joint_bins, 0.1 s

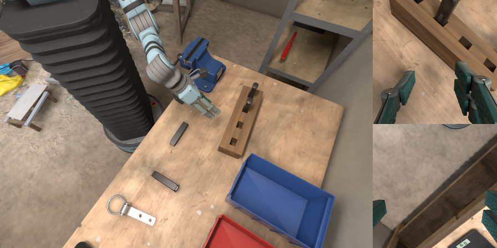R joints 69 0 46 0 -115 0, 553 -212 246, 0 0 -100, 0 100 0, 120. L joints 26 15 79 -21 -88 -90, 478 446 96, 22 59 -77, 96 2 29, 54. Torso joints 490. Camera 793 313 662, -43 6 -90, 23 97 -5

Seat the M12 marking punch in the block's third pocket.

128 128 127 128 128 128 255 137 130 120 147 118 145 116 128
